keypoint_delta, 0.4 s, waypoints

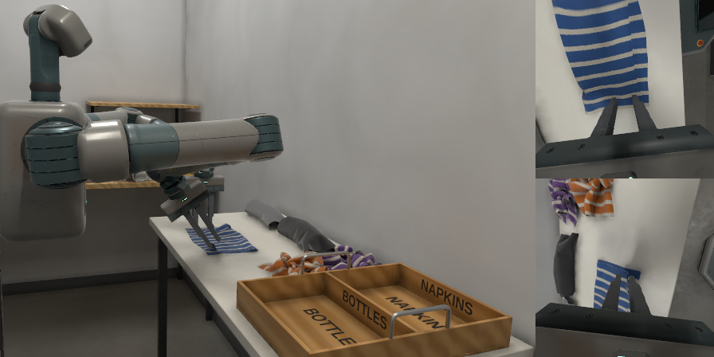R -142 407 1412, 53 83 19, -78 56 -28, 18. L -200 430 1660, 0 100 0, -94 0 -34, 35. Base. Camera 445, 1 16 99, 100 -4 0

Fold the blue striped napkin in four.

R481469495498502500498502500 L499492501498499498498501498 B500500500
